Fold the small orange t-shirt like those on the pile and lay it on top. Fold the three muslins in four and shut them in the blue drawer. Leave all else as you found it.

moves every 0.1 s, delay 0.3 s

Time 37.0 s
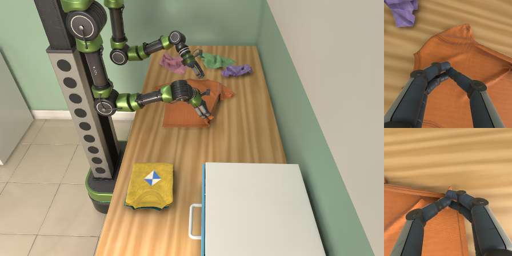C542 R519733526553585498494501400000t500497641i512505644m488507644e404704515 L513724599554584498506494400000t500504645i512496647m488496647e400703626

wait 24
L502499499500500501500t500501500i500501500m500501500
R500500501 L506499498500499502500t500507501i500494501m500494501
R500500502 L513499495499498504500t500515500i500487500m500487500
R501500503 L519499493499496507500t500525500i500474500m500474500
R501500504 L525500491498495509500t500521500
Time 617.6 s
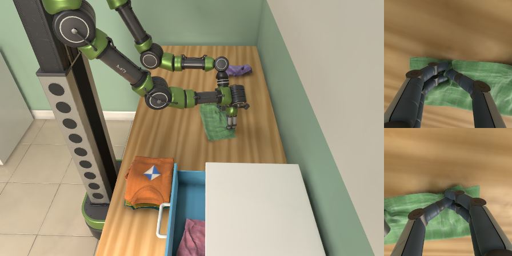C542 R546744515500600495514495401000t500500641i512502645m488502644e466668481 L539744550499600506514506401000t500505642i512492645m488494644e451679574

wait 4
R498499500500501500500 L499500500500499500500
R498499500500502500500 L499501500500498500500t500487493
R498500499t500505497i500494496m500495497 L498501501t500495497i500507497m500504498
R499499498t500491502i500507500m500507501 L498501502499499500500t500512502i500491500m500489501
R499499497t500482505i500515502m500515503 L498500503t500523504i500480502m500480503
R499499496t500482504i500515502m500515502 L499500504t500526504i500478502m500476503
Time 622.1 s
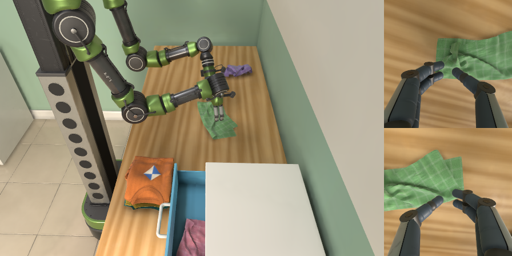C542 R530724510510600500513498401017t500482645i512516646m488516646e444681475 L525724561510600500514498401015t500517645i512484646m488484646e432685578

hold
L498499500
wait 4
R502500501500500499500i500501500m500501500
R505500504
R512500508501499497500
R518501512501498495500
R524503516502498493500
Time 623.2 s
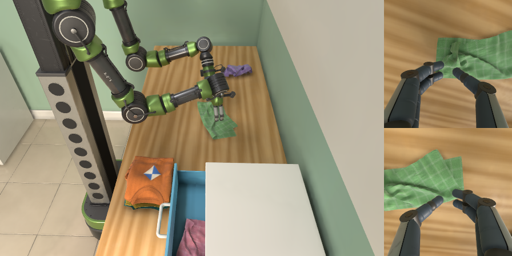C542 R531724510510600499513498401017t500482645i512516646m488516646e444681475 L525724561510600500514498401016t500517645i512484646m488484646e432685578

R528505519502498491500
R529508519503498490500
R531511518503497490500
R530515516503497491500
R530518513502498492500
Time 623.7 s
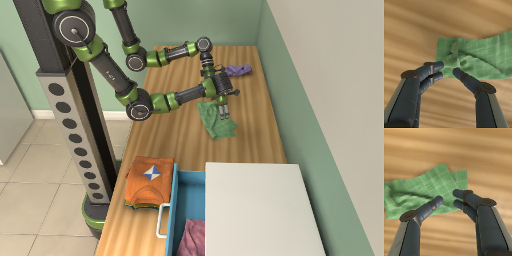C542 R539725516517599501515499401018t500482645i512517646m488517646e448679477 L525724561510600500514498401016t500517645i512484646m488484646e432685578

R526524510
R522528508
R515529505
R507528503
R502523501
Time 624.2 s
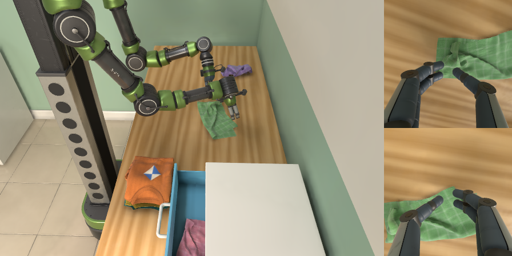C542 R552732522528596505518500402018t500482645i512517646m488517646e456675480 L525724561510600500514498401016t500517645i512484646m488484646e432685578

R500515500
R499508499
hold
R498501498
R499501497
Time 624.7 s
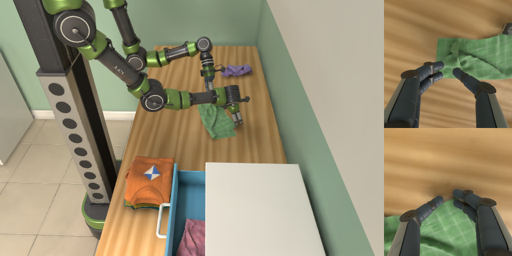C542 R556743524529596505518500402018t500482645i512517646m488517646e462671481 L525724561510600500514498401016t500517645i512484646m488484646e432685578

R499501493
R499501490m500501501
R498501486
R498501484m500503502
R499500483m500504502
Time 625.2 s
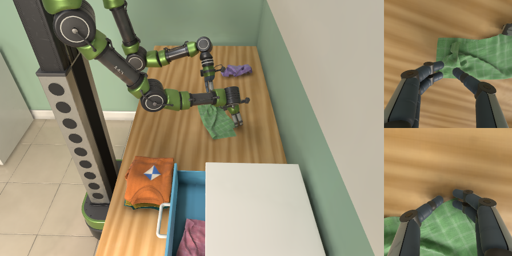C542 R556744523529596505518500402016t500482645i512517646m488515645e462671481 L525724561510600500514498401016t500517645i512484646m488484646e432685578

R499500483m500506502
R500500482m500507503
R500501482
R500501482m500507503
R499501483
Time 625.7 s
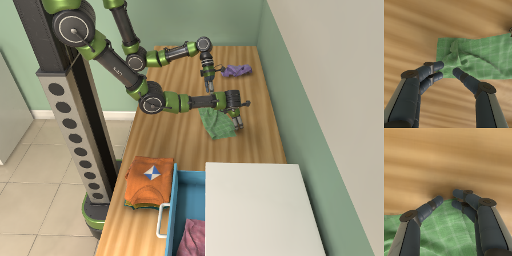C542 R556744517529596505518500402016t500482645i512517646m488514646e461672479 L525724561510600500514498401016t500517645i512484646m488484646e432685578

R499501483
R499501485m500508502
R499502488
R499502491m500508502
hold
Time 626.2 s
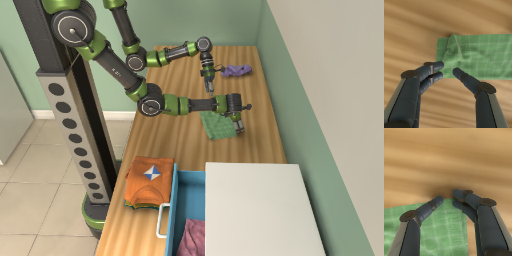C542 R556743510529596505518500402017t500482645i512517646m488515646e460673476 L525724561510600500514498401016t500517645i512484646m488484646e432685578

hold
hold
Rm500508503
hold
hold
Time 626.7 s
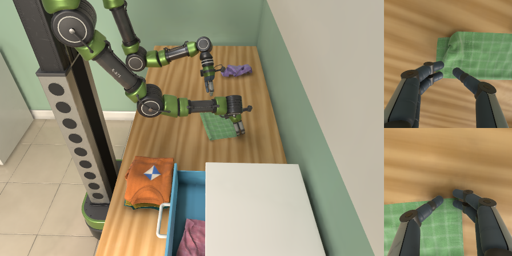C542 R557744508529596505518500402017t500482645i512517646m488516646e460673475 L525724561510600500514498401016t500517645i512484646m488484646e432685578

R499501496
R499502494
R499502490m500509502
R499502487m500508502
R499502485
R498502484
R498502484
R497502484
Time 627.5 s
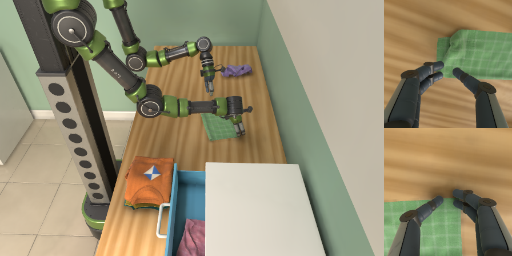C542 R557743505529596505518500402018t500482645i512517646m488517647e460673474 L525724561510600500514498401016t500517645i512484646m488484646e432685578

R497501486
R497501489
hold
hold
hold
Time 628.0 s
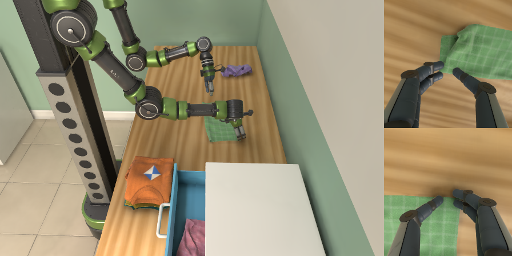C542 R556743500529596505518500402018t500482645i512517646m488517646e459674472 L525724561510600500514498401016t500517645i512484646m488484646e432685578

hold
R498499499m500506502 L502500498500501500500t500509500i500491500m500491500
R498496499 L506501497500502500500t500517500i500483500m500483500
R498490499m500504502 L512502494500504501500t500515500
R499484499 L519502492500505501500m500490500
R499479500500501501500m500496499 L524503491501507502500
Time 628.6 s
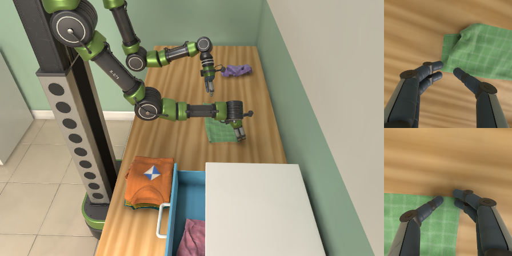C542 R556743498529596505518500402019t500482645i512517646m488520647e458674471 L525724561510600500514498401024t500522645i512480647m488480646e432685578

R498477500499502502500m500494498 L527504490501508502500
R495477502499503503500 L528505489501508502500
R492477504498504503500 L528506488500508501500
R488478506498504504500 L528506488500508501500
R486479507498505504500 L528507489500508501500
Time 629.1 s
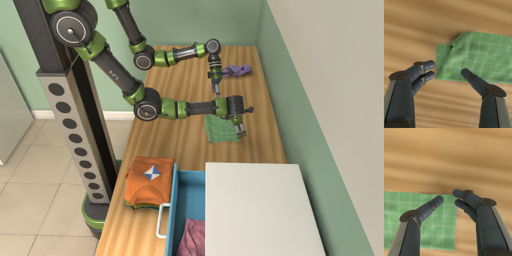C542 R556736498528596504517500401019t500482645i512517646m488519648e457675471 L534726557507600500505500400049t500534645i512467647m488467646e442683577

R484481507499505504500 L527507489501508501500
R484484507499504504500 L524507490501507500500
R486488506499503503500 L518505491500505500500
R489491505499502502500 L512503494500504500500
L507501497
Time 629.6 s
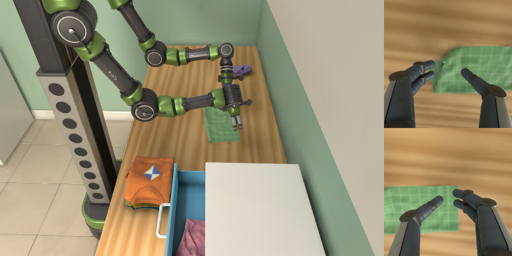C542 R551728501523597501510498401018t500482645i512517646m488518647e454676473 L546729552505600500493500400049t500534645i512467647m488467646e457677576

hold
hold
hold
hold
R499500502500500501500 L498499502
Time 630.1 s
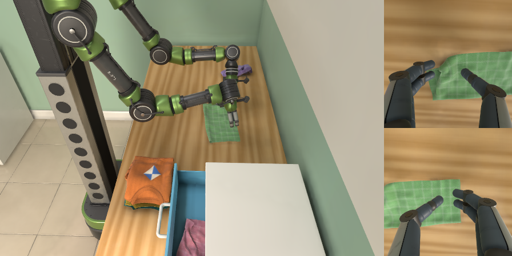C542 R548725502520598499508497400018t500482645i512517646m488518647e452677473 L551730550505600500489500401049t500534645i512467647m488467646e463674574

R498501504 L497500505501499500500
R497502509500501502500 L495500511502499500500
R496504513500501503500 L493501516503498501500
R496507518500501505500 L491502521504497501500
R495510521499502506500 L490503524505497501500
R495513523499502507500 L490505525506496501500
R494515523499502508500 L490507524506496502500
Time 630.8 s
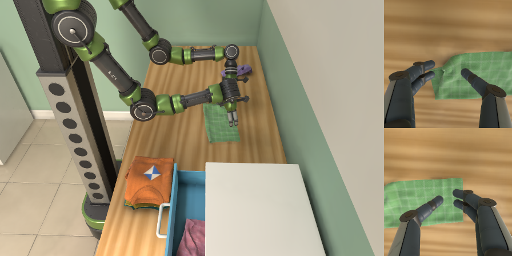C542 R547726505518598499508498400018t500482645i512517646m488518647e453677474 L550731553505600502490502401049t500534645i512467647m488467646e462674575

R495518522499502508500 L490510520507496502500
R495519521499502508500 L492512515507496502500
R495522518500502507500 L494514510506496501500
R496522516500502505500 L496516505505497501500
R496523512500501503500 L497518501
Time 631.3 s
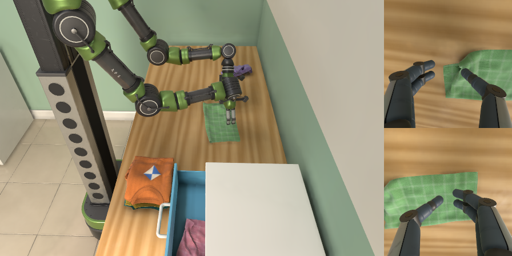C542 R545732514507600497505497400018t500482645i512517646m488518647e457674478 L546733563502600510495510401049t500534645i512467647m488467646e459676577

R497520509 L497519499
R497516506 L498516499
R498511504 L498511499
L498506499
hold
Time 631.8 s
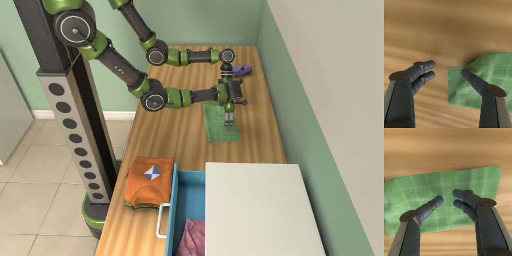C542 R544742520500600496503496400018t500482645i512517646m488518647e462671482 L544740566500599516499516401049t500534645i512467647m488467646e458676577

R499501500 L499503501
Rt500498501 L500503503t500502501
L502503507
L503502511t500502501
L504503513t500502501
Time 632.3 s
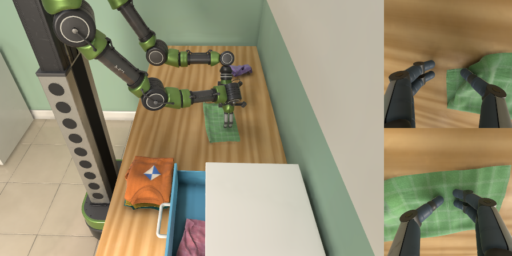C542 R543744521500600497503497400017t500483645i512517646m488518647e462670482 L544743566500599515499515401048t500533645i512467647m488467646e458676577

L505503515
Rt500498501 L506503515
Rt500498501 L506504515
Rt500498501 L506504514t500498500
L507504513t500497500
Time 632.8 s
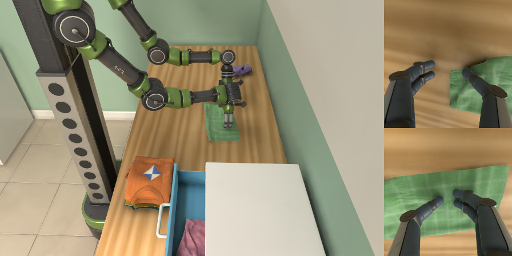C542 R543744521500600497503497400018t500482645i512517646m488518647e462670482 L546743569500599515498515401052t500536646i512467647m488467646e460675578

L506504511t500496500
L504503508
hold
L500503503
L499503502
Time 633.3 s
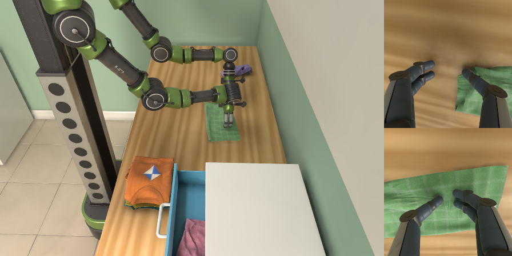C542 R543744521500600497503497400018t500482646i512517646m488518647e462670482 L549743574500599514499514401051t500535645i512467647m488467646e464674580

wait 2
L499500502
L499497503t500499501
L499491503500499500500
L500484501498499500500
L500479496496500499500t500501500
L501478491494500499500
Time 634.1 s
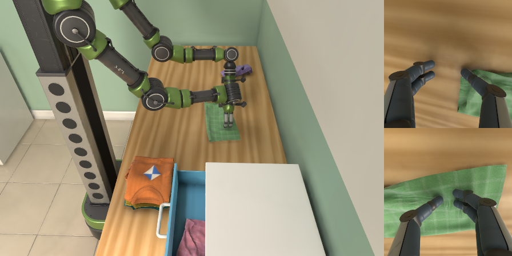C542 R543744521500600497504497400018t500482646i512517646m488518647e462671482 L550743575500599515499515401049t500533646i512467647m488467646e464673580

L501481486492500499500t500501499
L502484483492500499500
L502488481493500498500
L501491480494500499500
L501494483495500499500
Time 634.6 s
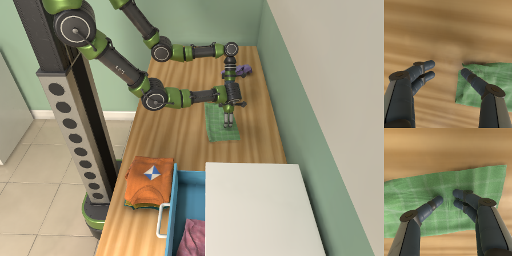C542 R543744521500600497504497400018t500482646i512517646m488518647e462671482 L550736573501600509499509400049t500534646i512467647m488467646e463674581

L500495487
Rt500497500 L500497493
hold
hold
hold
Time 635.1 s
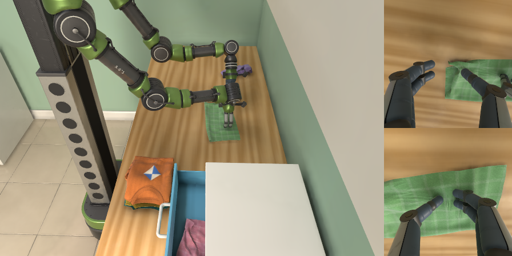C542 R544744521500600497504497400018t500482646i512517646m488518647e462671482 L551732566503600501499501400049t500534645i512467647m488467646e463674580

Rm500498499
Rt500503500i500498500m500496499
R498500499t500499500i500501500m500500499 L498499500499500500500t500492500i500508500m500508500
R498499499t500486502i500514502m500514502 L497498502499500499500t500488500i500512500m500512500
R499496499t500471501i500527501m500530501 L495495505498500498500t500488500i500512500m500512500
R499493499t500468500i500531500m500531500 L492492508497500498500t500489500i500512500m500512500
R499490500t500472499m500523499 L489489512495500497500t500495499i500504499m500504499
